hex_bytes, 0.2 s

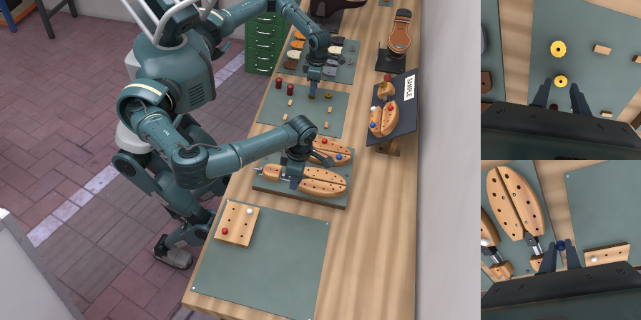R 150 957 780, -1 100 0, -28 0 -96, 18. L 269 1016 1281, 1 100 0, -28 0 -96, 37. Base. Camera 1058, 0 74 67, 100 1 0

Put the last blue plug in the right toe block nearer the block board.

A716D1829800800800FFF800800800800800800AAA800800800
